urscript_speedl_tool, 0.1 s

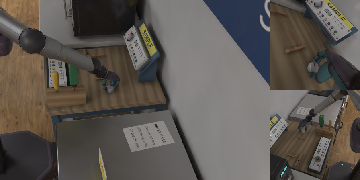R -71 1190 1400, 0 100 0, 74 0 67, 30, tips 15 24 124, 25 69 125, 6 69 125, -9 40 58, -21 39 53. Base. Camera 1209, 3 65 76, 100 -5 0

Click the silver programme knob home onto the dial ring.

speedl(in_tool([0.001, 0.000, -0.060, -0.04, 0.03, 0.04]), a=5)
rq_move(215)
set_thumb([0.000, 0.000, 0.000])
set_index([0.000, 0.000, 0.000])
set_middle([0.000, 0.000, 0.000])
set_ring([0.000, 0.000, 0.000])
set_little([-0.002, 0.005, -0.009])
set_base([0.000, 0.000, 0.00])
